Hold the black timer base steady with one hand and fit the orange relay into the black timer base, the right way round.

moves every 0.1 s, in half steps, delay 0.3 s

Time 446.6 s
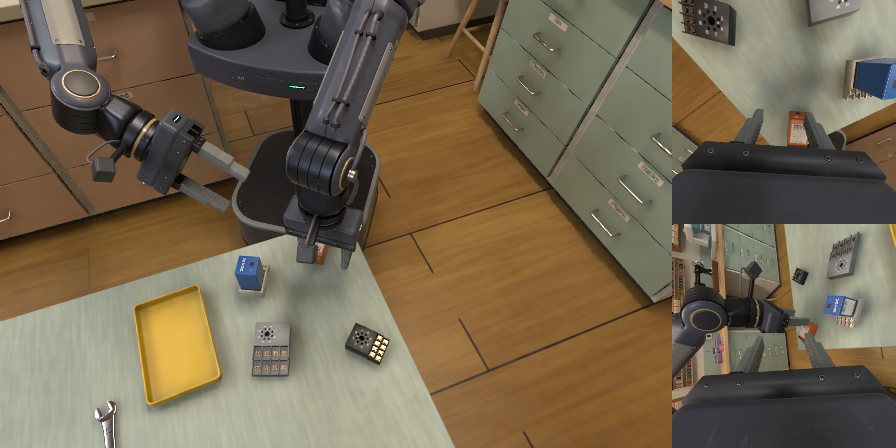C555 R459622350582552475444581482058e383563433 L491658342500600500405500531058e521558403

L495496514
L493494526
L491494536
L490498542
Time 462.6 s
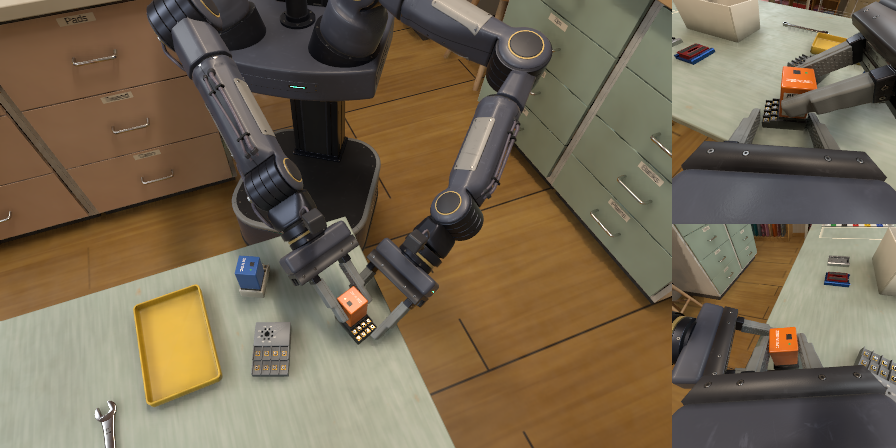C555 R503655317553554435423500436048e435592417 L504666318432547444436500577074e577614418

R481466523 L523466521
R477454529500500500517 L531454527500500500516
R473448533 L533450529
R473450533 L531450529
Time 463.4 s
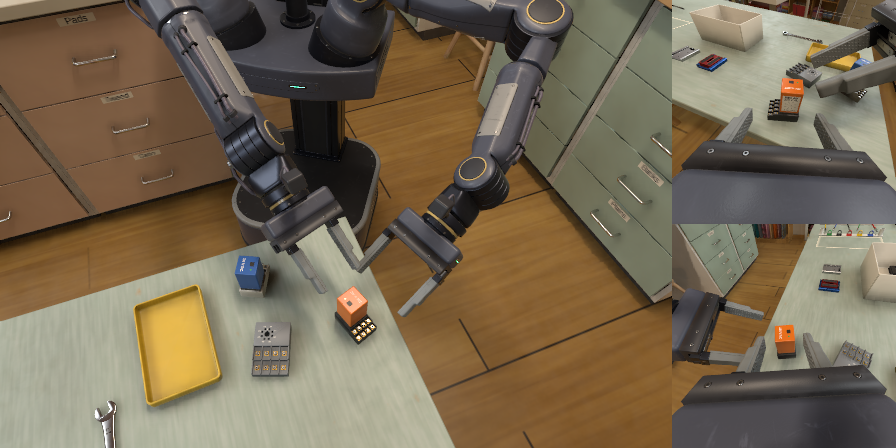C555 R496641326553554435423500436065e425572421 L514652326432547444436500577090e585602428

R494490510 L506488508
R496494506
hold
hold
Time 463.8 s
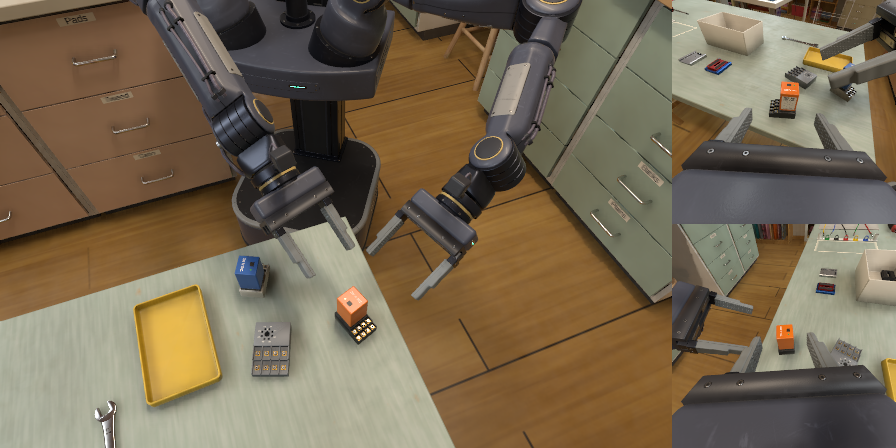C555 R494636329553554435423500436065e422567423 L517647329432547444437500577090e587599431

hold
hold
hold
hold
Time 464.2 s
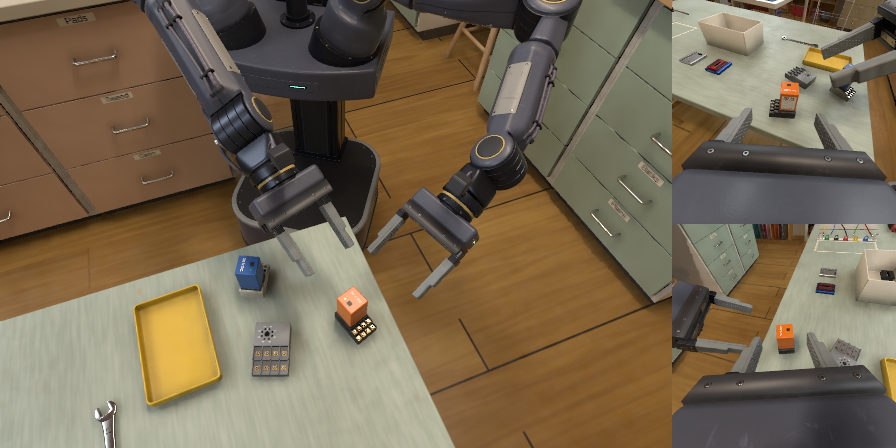C555 R494636329553554435423500436065e422566423 L517647329432547444437500578090e587599431

hold
hold
hold
hold
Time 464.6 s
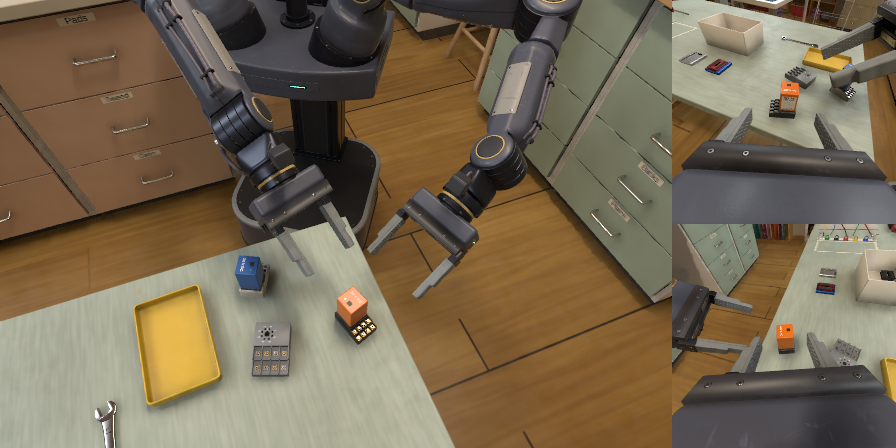C555 R494636329553554435423500436065e422566423 L517647329432547444437500578090e587599431

done
